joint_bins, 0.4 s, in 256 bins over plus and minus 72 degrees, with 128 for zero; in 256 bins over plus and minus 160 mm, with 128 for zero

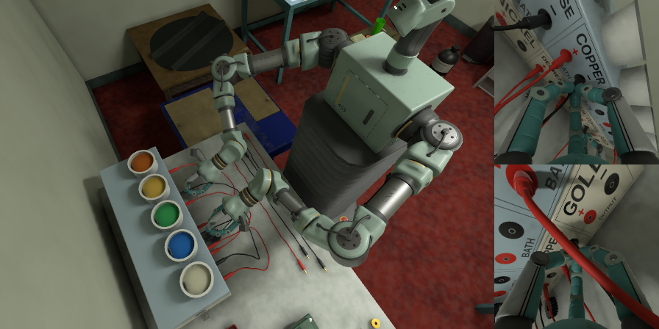R joints 75 32 -113 98 24 -74 -53, 645 -156 846, 87 2 -50, -50 -2 -87, 4, tips 0 -8 144, 9 7 145, -9 5 145. L joints 81 19 -104 100 45 -94 -51, 645 46 937, 87 2 -50, 50 2 87, 3, tips 0 6 144, 10 -6 146, -8 -7 145. Torso joints 367. Base. Camera 678 296 1788, -26 -40 -88, -86 51 2

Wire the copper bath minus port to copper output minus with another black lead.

128 131 127 138 129 119 133 0 128 126 128 130 129 128 126 130 129 127 129 129 138 131 117 134 0 128 131 129 130 127 129 126 127 129 128 129 128 128
